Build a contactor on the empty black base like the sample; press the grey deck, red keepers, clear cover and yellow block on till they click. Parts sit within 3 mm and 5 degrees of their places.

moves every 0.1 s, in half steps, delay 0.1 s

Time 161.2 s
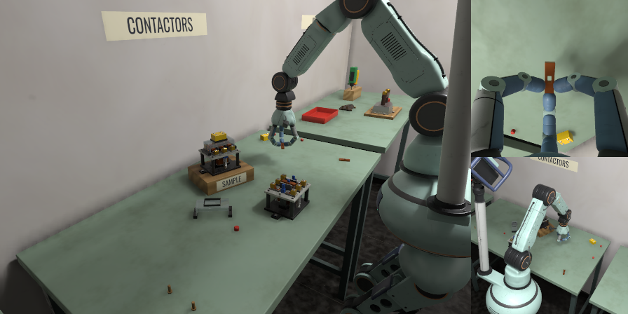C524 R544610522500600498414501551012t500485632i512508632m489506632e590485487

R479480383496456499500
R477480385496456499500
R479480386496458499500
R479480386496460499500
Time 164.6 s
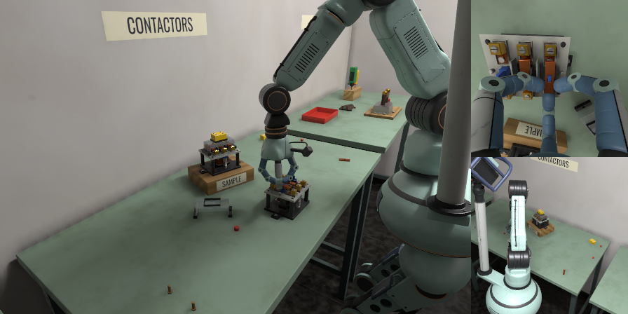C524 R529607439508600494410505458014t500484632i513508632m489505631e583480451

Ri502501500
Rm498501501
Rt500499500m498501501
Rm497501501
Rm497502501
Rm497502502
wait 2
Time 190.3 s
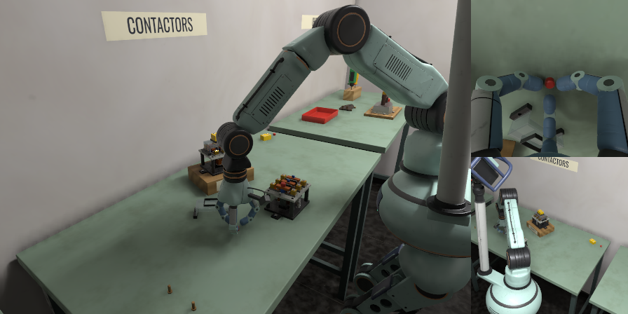C524 R498626416500600500407500462022t500481632i516510633m484509632e560505436

R500510500
R500506500
hold
hold
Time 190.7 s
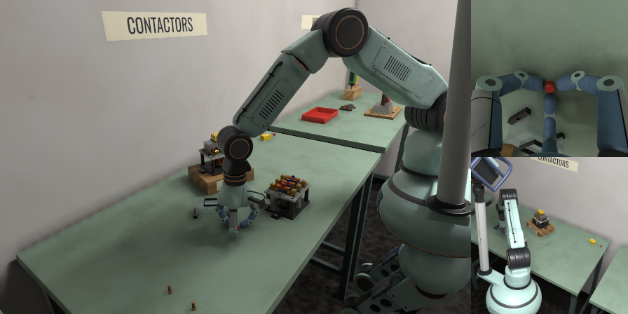C524 R498628416500600500407500462022t500481632i516510633m484509632e559506436

Rt500505500i496497500m504498500
hold
Ri496497500m504498500
Rt500504500i495498500m504497500
Rt500504500i495498500m504497500
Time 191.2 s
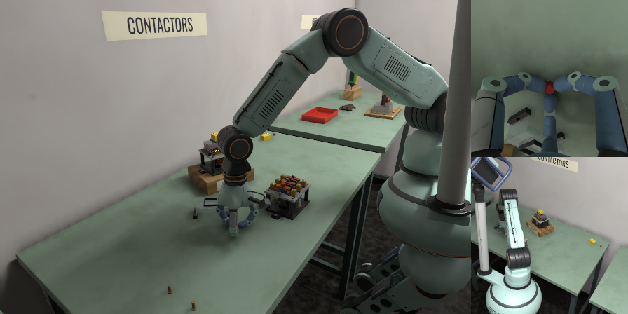C524 R498627416500600500407500462013t500486632i513507633m487508632e559506436

Rt500500499i498499499m501499499
Rt500501498i496497496m505498496
Rt500504496i492495493m508496493
Rt500506496i492495493m509496493
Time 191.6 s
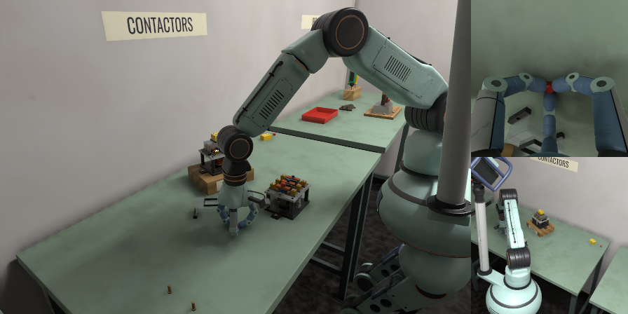C524 R498627416500600500407500462011t500487632i511506633m488507633e559506436

Rt500505497i493496495m507496495
hold
hold
hold
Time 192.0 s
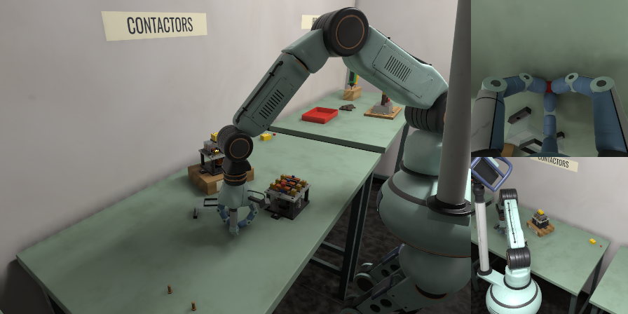C524 R498627416500600500407500462009t500487632i510505632m489507631e559506436

R500490500
R502474501
R505460504
R511452509
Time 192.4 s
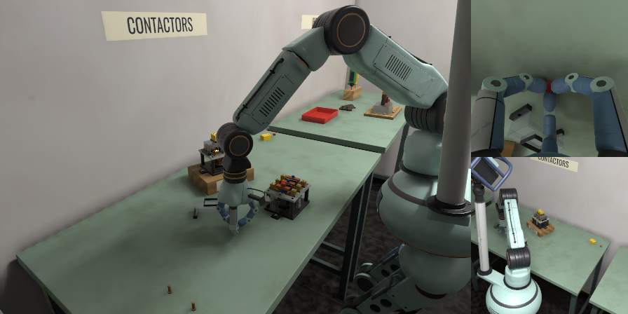C524 R498625416500600500407500462009t500487632i510505632m489506631e560504436

R525448519
R541444532
R562442547
R576444558
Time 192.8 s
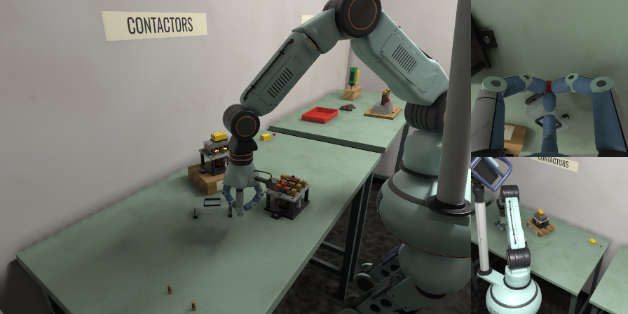C524 R503613420500600500407499462009t500487632i510505632m489506631e567495439

R584450564501498498500
R586452566
R587452567
R586456566
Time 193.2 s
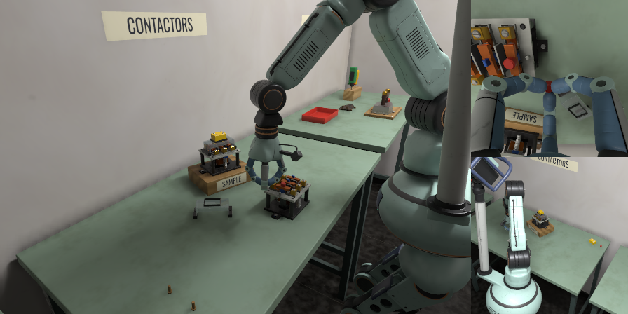C524 R521602434499600500408499461009t500487632i510505632m489506632e583480448

R579470561
R570486553
R550510540t500506496m507494495
R527530523
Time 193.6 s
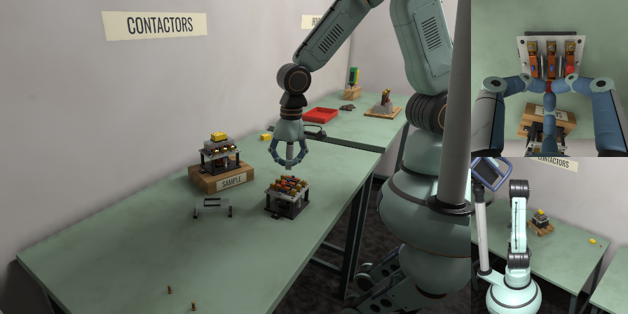C524 R538595446499600500408499461009t500487632i510506632m489507632e600471454

R511536509t500505496i495496496m506495495
R503530502t500502498i499498499m503498498
R500516500
hold
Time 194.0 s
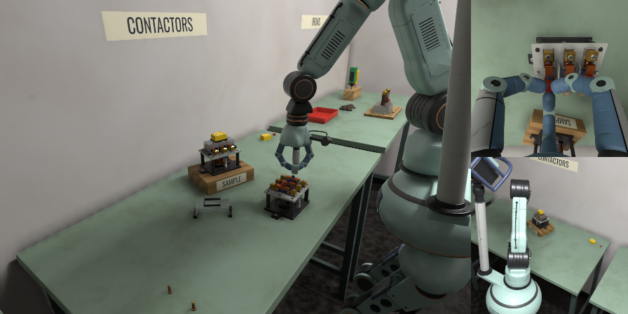C524 R542602450500600500408500461009t500487632i510505632m489506632e597472455

R500500500500498500500
hold
hold
R499506502
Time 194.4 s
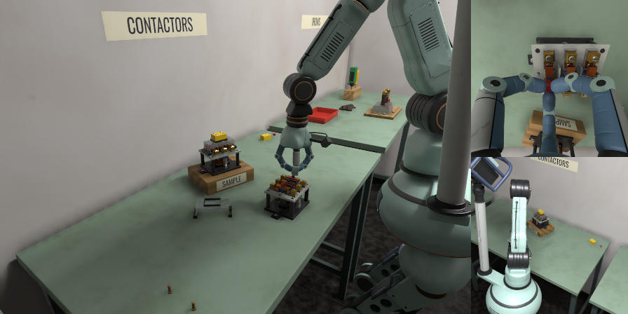C524 R542602450500600500408500461009t500487632i511505632m489506632e597472455

R497512500501502498500
R497512500
R498510499500500500500
R500508500t500503498i496499498m504497497
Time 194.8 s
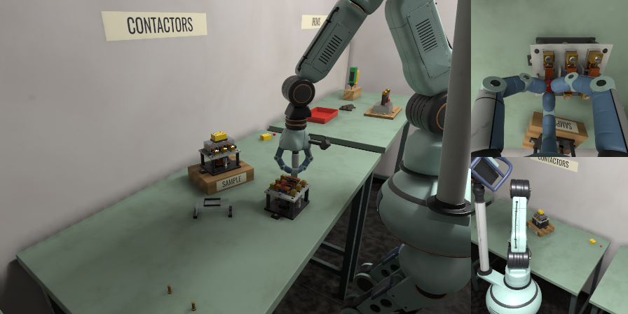C524 R541604450501600501408501461009t500487631i511505632m489506632e595473454

R502508501t500504498i494498497m505497496
Rt500505498i494497496m506496496
Ri494496496m507496496
Rt500506497
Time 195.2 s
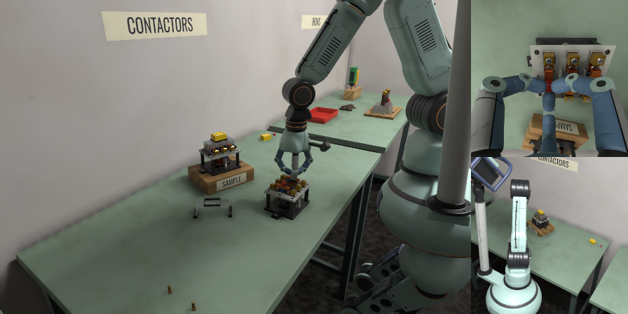C524 R541605450501600500408501461009t500487632i510506632m489505632e594474455

hold
R498502499t500508495i494495495m507495494
R500508500i493495495m508495494
R500514500m509494493
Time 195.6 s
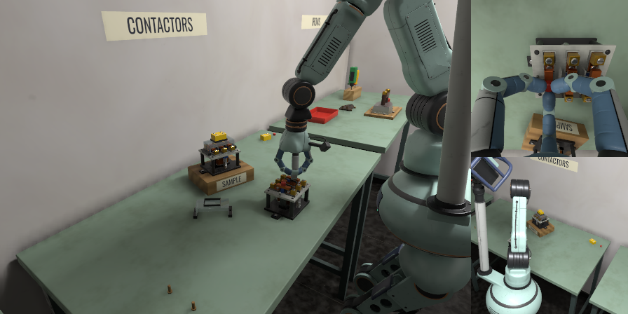C524 R541605450501600500408501461009t500487632i510505632m489506632e594474455

R500518500t500509494i492495494
R498522499i491495494m510494493
R498522499t500509495i488494492m512494492
hold
